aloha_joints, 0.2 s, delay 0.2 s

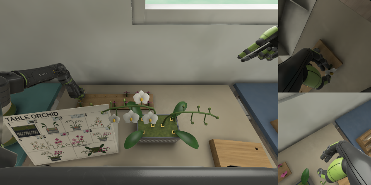R joints 119 75 -93 103 -84 100 -84, 431 -366 435, -2 55 -83, 44 -74 -50, 25, tips 15 27 124, 23 67 125, 6 67 125, -10 40 66, -21 39 60. L joints 80 44 -119 53 -59 62 -10, 541 386 57, 52 -26 -82, 85 0 53, 16, tips 15 -31 124, 24 -62 125, 6 -62 125, -10 -40 66, -21 -39 60. Torso joints 443. Base. Head 0 54. Camera 96 0 682, 58 0 -81, 0 -100 0
[1.395, 0.771, -2.073, 0.926, -1.023, 1.089, -0.173, 0.17, 0.015, -0.031, 0.124, 0.024, -0.062, 0.125, 0.006, -0.062, 0.125, -0.010, -0.040, 0.066, -0.021, -0.039, 0.060, 2.084, 1.305, -1.627, 1.792, -1.470, 1.743, -1.465, 0.26, 0.015, 0.027, 0.124, 0.023, 0.067, 0.125, 0.006, 0.067, 0.125, -0.010, 0.040, 0.066, -0.021, 0.039, 0.060, 0.443, 0.000, 0.000, 0.000, 0.002, 0.948]

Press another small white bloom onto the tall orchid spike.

[1.394, 0.771, -2.073, 0.923, -1.022, 1.090, -0.175, 0.03, 0.015, -0.038, 0.124, 0.024, -0.054, 0.125, 0.006, -0.054, 0.125, -0.010, -0.040, 0.065, -0.021, -0.039, 0.060, 2.083, 1.305, -1.627, 1.792, -1.470, 1.743, -1.465, 0.26, 0.015, 0.027, 0.124, 0.023, 0.067, 0.125, 0.006, 0.066, 0.125, -0.010, 0.041, 0.066, -0.021, 0.039, 0.059, 0.443, 0.000, 0.000, 0.000, 0.002, 0.948]
